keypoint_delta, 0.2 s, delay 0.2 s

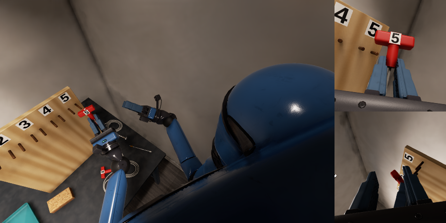R -177 520 415, -84 -54 1, -44 70 55, 42. L -305 530 348, -54 -38 75, 84 -20 51, 16. Base. Camera 919, 0 81 59, 100 0 0

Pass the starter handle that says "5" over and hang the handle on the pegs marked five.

R500500500499500500499500500 L489534513459465445494452452 B500500500
